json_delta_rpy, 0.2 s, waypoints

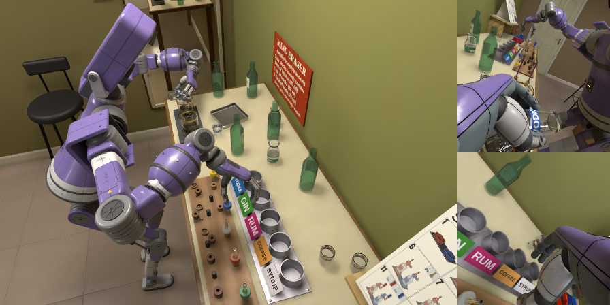R 430 -418 202, -8 -42 -90, 98 -18 -1, 64, tips 15 7 124, 21 87 125, 4 86 125, -13 87 121. L 330 313 147, -80 -28 -54, -33 94 0, 34, tips 14 -21 124, 24 -69 126, 6 -70 125, -10 -43 56. Base. Camera 281 -986 956, 15 71 -69, 97 -25 -4

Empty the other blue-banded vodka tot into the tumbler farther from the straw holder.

{"right": {"thumb": {"thumb_x": 0.5, "thumb_y": 0.1, "thumb_z": 0.0}, "index": {"index_x": 0.0, "index_y": 0.3, "index_z": -0.2}, "ring": {"ring_x": 0.0, "ring_y": 0.2, "ring_z": 0.0}}, "left": {"position": {"x": 0.0, "y": 0.0, "z": 0.1}, "grip": 0.20, "thumb": {"thumb_x": 5.0, "thumb_y": -34.0, "thumb_z": -11.0}, "index": {"index_x": -2.5, "index_y": 17.5, "index_z": -5.1}, "middle": {"middle_x": -0.7, "middle_y": 16.9, "middle_z": -6.1}, "ring": {"ring_x": 0.0, "ring_y": 0.0, "ring_z": -0.1}}}
